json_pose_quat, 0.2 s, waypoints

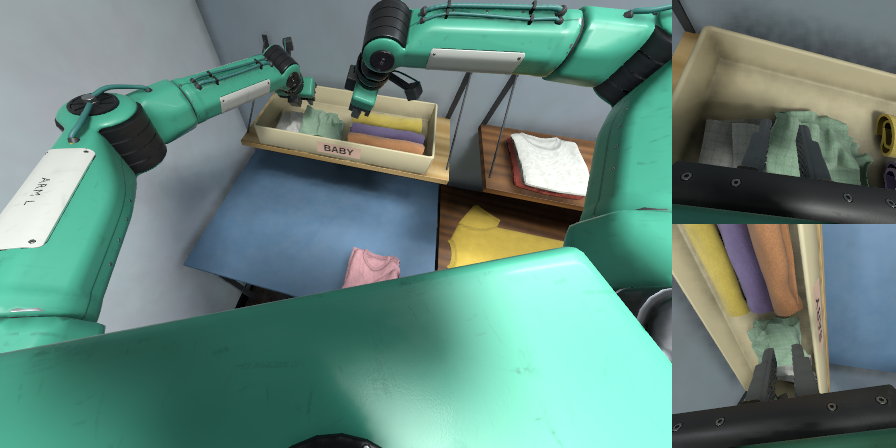R 642 -166 510, 48 5 -88, -81 42 -41, 17. L 859 -48 415, 59 -26 -76, -38 -92 3, 28. Base. Camera 123 -14 857, 49 -9 -87, -18 -98 0
{"right": {"position": [0.642, -0.166, 0.510], "rotation": [0.219, -0.525, 0.815, -0.113], "gripper": 0.017}, "left": {"position": [0.859, -0.048, 0.415], "rotation": [0.079, 0.922, -0.178, 0.336], "gripper": 0.028}, "base": [0.000, 0.000, 0.000]}

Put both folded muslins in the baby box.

{"right": {"position": [0.637, -0.168, 0.510], "rotation": [0.218, -0.524, 0.815, -0.116]}, "left": {"position": [0.862, -0.052, 0.410], "rotation": [0.063, 0.911, -0.211, 0.349]}}
